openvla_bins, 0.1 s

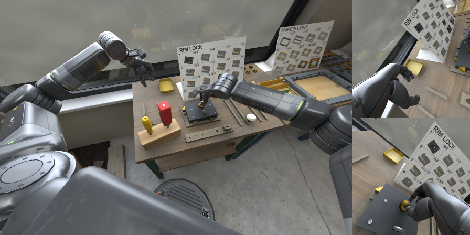R 143 -86 640, 1 55 84, -18 -82 54, 6, tips 15 32 124, 16 63 125, 7 44 74, -10 40 66, -22 40 59. L -145 -188 612, 11 67 73, -40 70 -59, 46, tips 15 -17 124, 23 -77 125, 6 -77 126, -10 -40 66, -22 -39 59. Base. Head 21 51. Camera 559, -2 -58 -81

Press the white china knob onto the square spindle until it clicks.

128 125 123 127 128 128 18 128 128 128 128 128 128 128 128 128 128 128 128 128 128 128 128 128 128 128 128 128 121 128 128 128 128 128 128 128 128 128 128 128 128 128 128 128 128 128 128 128 128
